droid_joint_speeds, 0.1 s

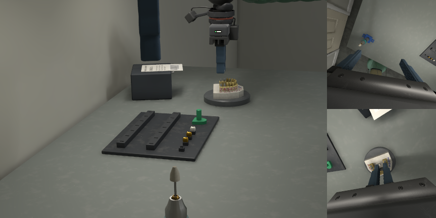R joints -15 87 16 104 87 -91 -153, 604 -708 87, 0 1 -100, -23 -97 -1, 11. L joints 108 33 -90 97 -74 97 -115, 773 71 319, 0 0 -100, 0 -100 0, 110. Torso joints 606. Base. Camera 762 698 437, 0 -95 -31, -100 1 -4

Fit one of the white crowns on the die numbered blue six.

[-0.06, -0.04, 0.01, -0.02, -0.05, 0.04, -0.03, 1.00, 0.00, 0.00, 0.00, 0.00, 0.00, 0.00, 0.00, 0.00, 0.000, 0.000, 0.000, 0.00]
